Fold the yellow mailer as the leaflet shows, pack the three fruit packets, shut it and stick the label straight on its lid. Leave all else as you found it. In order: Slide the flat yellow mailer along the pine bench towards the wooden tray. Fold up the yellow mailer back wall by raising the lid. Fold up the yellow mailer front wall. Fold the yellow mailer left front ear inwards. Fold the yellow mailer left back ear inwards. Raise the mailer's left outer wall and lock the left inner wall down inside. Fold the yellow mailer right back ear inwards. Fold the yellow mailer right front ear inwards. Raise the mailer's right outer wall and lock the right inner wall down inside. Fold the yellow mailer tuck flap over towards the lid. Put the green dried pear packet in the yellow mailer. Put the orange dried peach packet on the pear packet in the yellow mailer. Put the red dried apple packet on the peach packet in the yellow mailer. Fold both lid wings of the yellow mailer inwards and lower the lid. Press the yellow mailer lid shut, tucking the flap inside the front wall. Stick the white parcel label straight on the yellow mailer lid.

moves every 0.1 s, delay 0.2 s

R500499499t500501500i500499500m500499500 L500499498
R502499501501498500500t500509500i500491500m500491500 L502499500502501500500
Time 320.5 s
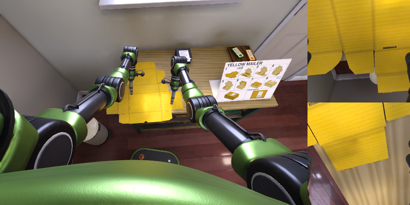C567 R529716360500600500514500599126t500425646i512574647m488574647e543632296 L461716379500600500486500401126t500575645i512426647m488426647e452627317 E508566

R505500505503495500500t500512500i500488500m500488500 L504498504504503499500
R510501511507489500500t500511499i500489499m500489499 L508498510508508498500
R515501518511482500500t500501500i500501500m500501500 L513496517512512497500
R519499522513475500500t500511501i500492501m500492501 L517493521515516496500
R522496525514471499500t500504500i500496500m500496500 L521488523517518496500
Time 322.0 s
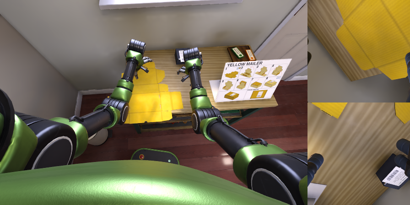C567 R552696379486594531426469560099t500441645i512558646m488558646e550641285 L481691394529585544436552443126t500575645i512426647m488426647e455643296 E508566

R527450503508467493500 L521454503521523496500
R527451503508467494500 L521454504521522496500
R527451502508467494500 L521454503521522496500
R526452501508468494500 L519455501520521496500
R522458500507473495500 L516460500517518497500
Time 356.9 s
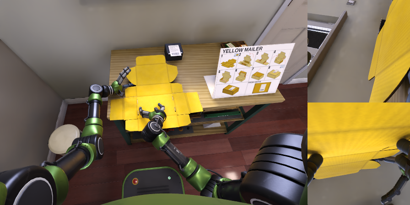C560 R492686349467557575407493464100t500441646i512558647m488558646e556658241 L463670394581474553521597515126t500575646i512426647m488426647e431647280 E495559

R507499498
R507504498
R505509498 L501498499t500499500
R504512498 L502497500
R503512498 L504494500
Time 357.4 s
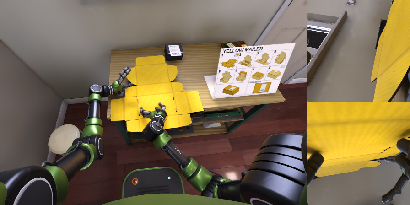C560 R493685348466557575407493464099t500442646i512558647m488558646e557657239 L464669394581474553522597514126t500574646i512426647m488426647e432647279 E495559

Rt500498499 L506488499t500498501
R502510498 L507479495500502500500
Rt500498499i500500499 L507470491500504500500
Rt500498500 L506463486500508500500
L504461481500511500500t500496502
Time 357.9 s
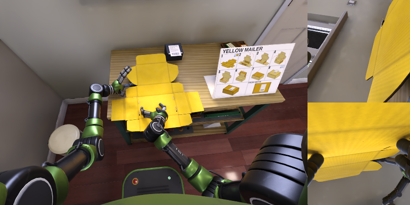C560 R494686349466556576407492464099t500441645i512558647m488558646e558657239 L465664393582475552522597514126t500577644i512426647m488426647e432648278 E495559

L503462475500514500500
L503466470500515499500t500496502
L503471465500514499500t500496502
Ri500501501 L504477462500512500500
L505484459500510501500
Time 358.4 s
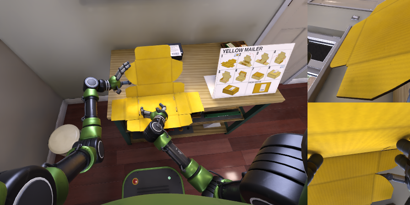C560 R494686349467556576407493465100t500441645i512558646m488558646e557657240 L467651384589475539523597510126t500575646i512426647m488426647e432649276 E495559

Rt500498500 L507492459499508503500
L510504460497507507500t500499501
L513514466496506513500t500500501
L516523473494505519500t500501500
L518529479493504523500t500502499
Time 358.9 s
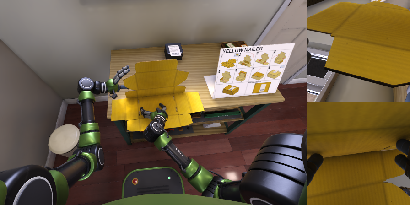C560 R494686349466556576407492464100t500441645i512557647m488558646e557657240 L469647369594479528520598506126t500572647i512426647m488426647e433652268 E495559

L519530485493502525500t500503498
Ri500502500 L518528488493501525500
L516523491494501522500t500505497
L513520493495500518500
L510517495496500514500t500507497
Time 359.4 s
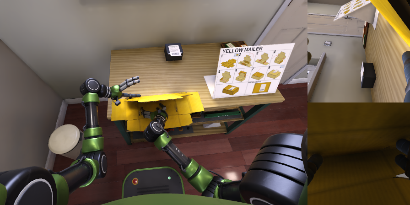C560 R494686349466556576407492464100t500441645i512557647m488558646e557657240 L476659361596512524488599498126t500571647i512426647m488426647e437654265 E495559

L508516495497500510500t500511495
Rt500498501i500503500 L507514496497500507500t500514494
L505512497497500504500t500517493
Lt500521492
Rt500498500 L502506499498501498500t500524491
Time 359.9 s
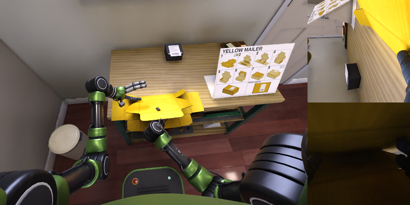C560 R494686349466556576407492464100t500441646i512557647m488558646e557657240 L479664360593529524471596495120t500563649i512426647m488426647e438654265 E495559

Ri500504500 L498500501499501492500t500527489
Rt500499500i500501500m500498500 L493493504501500485500t500529487
Rt500503500i500497500m500496500 L486483508503500477500t500529486
Rt500507501i500494501m500493501 L480474512505499471500t500526486
Rt500506500i500494501m500496501 L476466517507498469500t500520488
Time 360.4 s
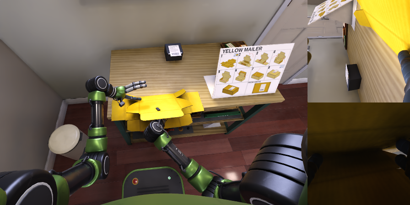C560 R494686349466556576407493464099t500441646i512557647m488557646e557657240 L478662360595523524478597496126t500571647i512426647m488426647e437654265 E495559

Rt500504501i500496501m500499501 L475465524508497470500t500511493
Rt500503500m500502500 L475469533507494474500t500502498
Rt500502500i500497500 L473478537505493481500t500496503
Rt500501500i500498500m500503499 L465488535503493488500t500492505
L455496527501494495500t500488507
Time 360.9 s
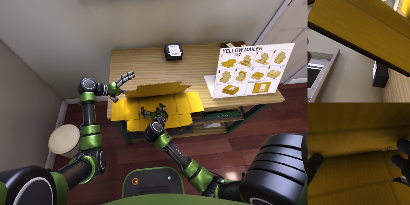C560 R494686349466556576407493464097t500442646i512558646m488554647e557657240 L469649369595483527516599505126t500593636i512426647m488426647e432651271 E495559

Rm500502500 L445501515500496500500t500487507
Ri500499501 L442503506499497503500t500490505
Rt500501500 L450503501t500494503
L464502499
L480501499
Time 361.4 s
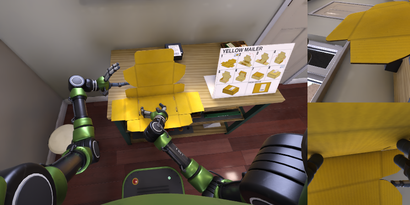C560 R494686349466556576407493464099t500441645i512558646m488557647e557657240 L450648377592478533521598508126t500577644i512426647m488426647e425648277 E495559

Rt500501501
L498500500
Rm500501500
hold
hold
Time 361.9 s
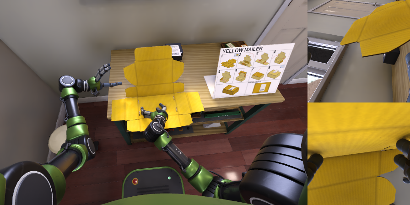C560 R494686349466556576407492464099t500441645i512558646m488557647e558657240 L443648377592479533520598507126t500575645i512426647m488426647e422647278 E495559

hold
hold
L501500501
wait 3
R501505499 L499507493499501503500t500497500i500503500m500503500
R501501500497500500500 L496513484498501506500t500489500i500511500m500511500
R503493502495501500500 L492521469497502510500t500488500i500512500m500512500
R505485505492503498500 L490526454496502513500t500489500i500511500m500511500
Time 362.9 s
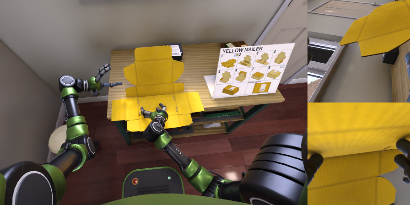C560 R494686348466557575407492464099t500442646i512558647m488557647e557657239 L443650376593481533518598506123t500571646i512431647m488431647e423647277 E495559

R510479513486505496500 L492528441495502514500t500489500i500511500m500511500
R514478519479507493500t500499500i500501500 L497527432496502513500t500489500i500511500m500511500
R518484525473509490500 L504526427496502510500t500489500i500511500m500511500
R520490529469511489500 L509525425497501508500t500489500i500511500m500511500
R521498531468511488500 L512525425498501507500t500489500i500511500m500511500
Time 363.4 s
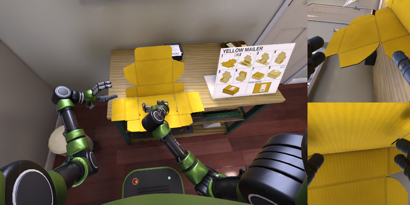C560 R498680354476573564404492473099t500441646i512558647m488557647e549658249 L440661353595499532500600501087t500553646i512449647m488449647e428654260 E495559

R521505530469511489500 L513526426498501506500t500489500i500511500m500511500
R517511524474509490500 L513530430499501505500t500489500i500512500m500512500
R514515518481507493500 L512535437499501503500t500488500i500512500m500512500
R508518510488504495500 L511541448t500488500i500512500m500512500
R504519504 L510545460i500508500m500508500
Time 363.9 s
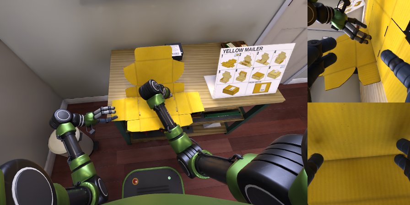C560 R506683364495595532401499488099t500441646i512558647m488557647e535653272 L444672324595508531492600498053t500536646i512466647m488466647e441658236 E495559

R502517501498501499500 L511546475t500490497i500508498m500508498
R501515499 L514544486t500496500i500504500m500504500
R501515499i500498501 L522536496t500492498i500507499m500507499
L533527501t500482494i500514496m500514496
Ri500497502 L545515505t500496499i500503499m500503499
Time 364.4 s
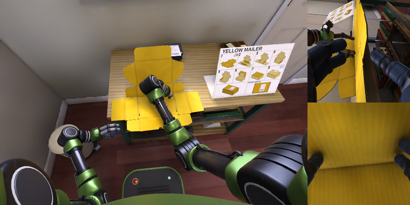C560 R507687366495596528401498490101t500441646i512560645m488557647e534652276 L449690315595508530492600498030t500524645i512477646m488477646e447657228 E495559

Ri500497502 L554506507t500506502i500496501m500496501
Ri500496503 L556499507
L553494506
L543488505
Ri500495503 L532484505
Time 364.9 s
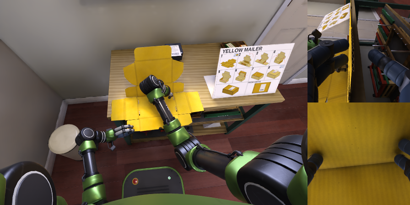C560 R507687366495596527401498490101t500441646i512560646m488557647e534652277 L469693317595509530492600498028t500523645i512478646m488478646e446656221 E495559

L521484504
L512487503
Ri500494503 L506491502
hold
hold
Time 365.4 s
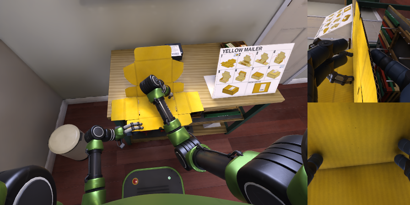C560 R507686366494596527401497490101t500441646i512560646m488557647e534652277 L478688318595509531492600498029t500524645i512477646m488477646e444656218 E495559

Ri500494502
Ri500493502
hold
Rt500501500 Lt500500501
Ri500493502
L500501502
Ri500492502 Lt500499500
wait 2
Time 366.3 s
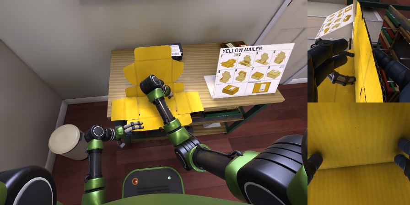C560 R507687366494596527401497490101t500440645i512559646m488557647e534652277 L478687318595508530492600498030t500525646i512477646m488477646e444656218 E495559

hold
Ri500491503 L502495500
L504489501500499500500
L506480503
Rt500502501 L507472506499498501500t500499499
L507467513499497502500
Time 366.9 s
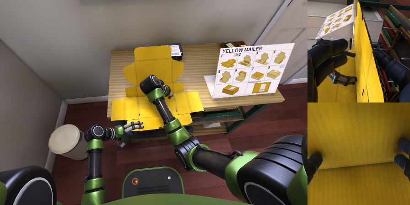C560 R507687366494596527401497490101t500440645i512559646m488557647e534652276 L479685318595509531492600498032t500526646i512477646m488477646e444656217 E495559

Ri500490503 L508465519498495504500
L510468527498492507500t500493498
L513472532496490510500t500492498
Rt500503501 L515479536494488513500t500491498
Ri500490503 L516486538493487516500t500492499
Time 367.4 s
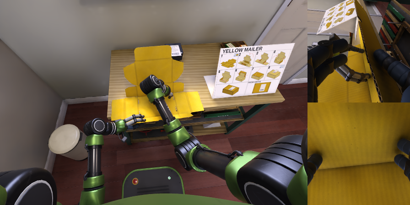C560 R507686366494596527401497490101t500440645i512559646m488557647e534652277 L482673325591516538485599493033t500528645i512477646m488477646e442656220 E495559

L516493540491487518500t500493499
L514500540490487519500
Ri500489503 L511506539490488518500t500497500
L508511535490489517500
Rt500503500 L505514529491492514500t500501501
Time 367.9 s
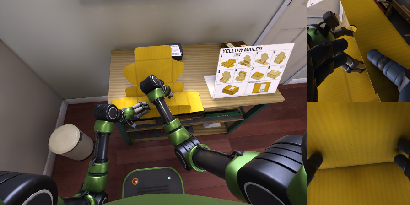C560 R507686367494596528401497490101t500440646i512559647m488557647e534652277 L487671340577542548465591477025t500520644i512477646m488477646e440658236 E495559

L502516523493494511500t500502501
L501516516495497507500t500504501
Rt500504501i500488503 L500516511t500505502
L500515509499499502500t500508502
L500513507t500510503
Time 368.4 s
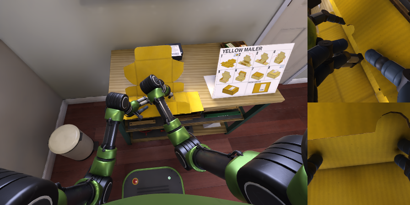C560 R507686367494596528401497490101t500440645i512559647m488557647e534652277 L488676347566556549455583466022t500516643i512477646m488477646e442658247 E495559

Ri500488502 Lt500514504
Lt500517505
Ri500488502 Lt500520506
Lt500522506
Lt500524507
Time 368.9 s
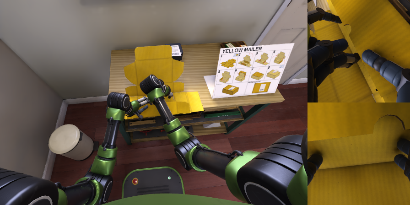C560 R507686367494596528400497491101t500440645i512559647m488557647e534652277 L488677348566557549454582466019t500513641i512477646m488477646e442658247 E495559

Ri500488502 Lt500527507
L501506504t500529507
Rt500505501 L501502501501500499500t500530506
L500497495503501496500t500531506
Ri500487502 L499490486505504492500t500532505
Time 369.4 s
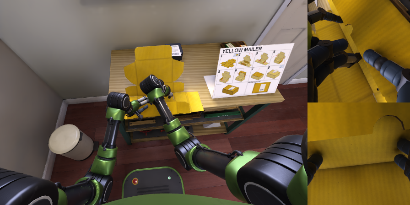C560 R507686367494596528400497491100t500440645i512559647m488557647e534652277 L488676348566556550455583467022t500517644i512477646m488477646e442658247 E495559

L496487475507506488500t500530503
L493488466509509485500
R501513497 L490493459511511483500t500512500
R501511497 L486499452511512482500t500502500
R501510497i500486502 L480505450510512483500t500495500
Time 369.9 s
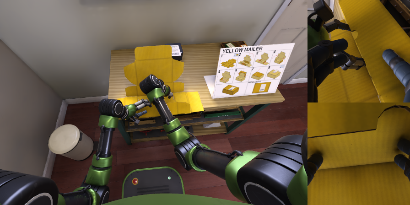C560 R507686367495596528400497491100t500441645i512559646m488557647e534652277 L486671338578540548466592479052t500546648i512477646m488477646e440658233 E495559

R501509497 L474509452508512485500t500484498
L473510460506511489500t500481497
L477510470504509493500t500485497
L484507481502506496500t500491498
L491505490
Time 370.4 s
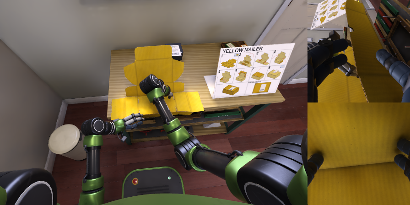C560 R507686366495596527400497491099t500442646i512558646m488557647e534652277 L477673320591519538482598493034t500528646i512477646m488477646e444655216 E495559

Lt500498500
Rt500503500
hold
Ri500486503
Rt500501501
hold
R502509497
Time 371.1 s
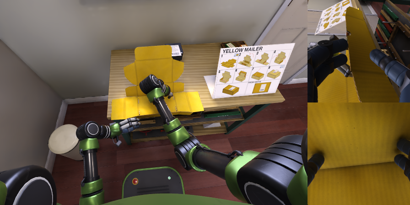C560 R507686366495596527400497491098t500443646i512558647m488557647e534652276 L475674317592518535484598494030t500524645i512477646m488477646e445655215 E495559

L501500499
Rt500500499
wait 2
Rt500499500
Ri500487502
L500500500
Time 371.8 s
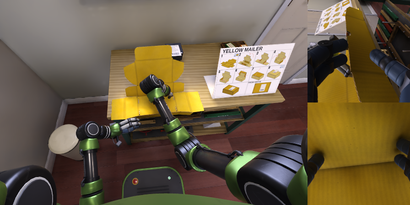C560 R507686366494596527401497490098t500442645i512558647m488557647e534652276 L475674317592518535483598494030t500524645i512477646m488477646e445655214 E495559

Rt500498500 L496501502
L491503505
L483505510500501500500
L477507514
Ri500488501 L473505520
L474503526
Rt500499500 L480499531
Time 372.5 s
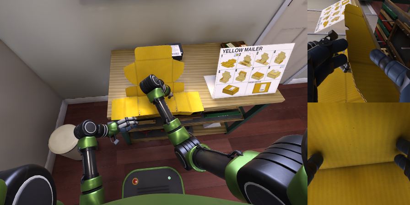C560 R507686366494596527401497490099t500441645i512557647m488557647e534652276 L470676320592517535484598494030t500524645i512477646m488477646e446656221 E495559

L488495535
Ri500489502 L499493537
L508492538
L518493535500501500500
Ri500490502 L526494529500502500500
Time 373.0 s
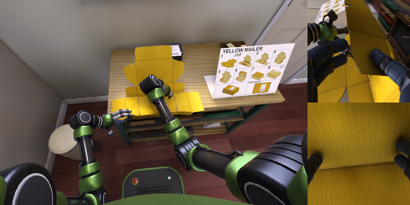C560 R507686366495596527401497490100t500440645i512557646m488557647e534652276 L464675333592517534484598494030t500524645i512477646m488477646e441658235 E495559

L532496521499505500500
Ri500490503 L535497513497509500500
L533499507495513499500
Ri500491503 L529500502494515498500
hold
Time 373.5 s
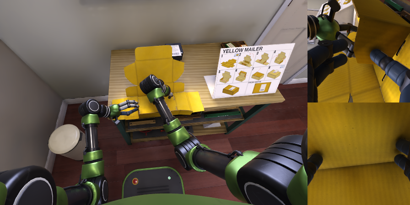C560 R507686366494596527401497490100t500440645i512557646m488557647e534652276 L474673342594518528483598493030t500524645i512477646m488477646e439658245 E495559

L507501499498504499500
Rt500501500 L492500500502495501500
Ri500491502 L479500501505488502500
L465501503505486502500
L454502507505488502500t500500501
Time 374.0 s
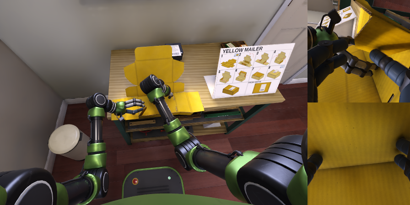C560 R507686366494596527401497490100t500440645i512557647m488557647e534652276 L478673343596518520484598491029t500524645i512477646m488477646e439657247 E495559

Ri500491502 L448503518502496504500
L446503531500502506500
L450502546499507507500
Ri500492502 L456501557498509507500t500500499
L467500565498508506500
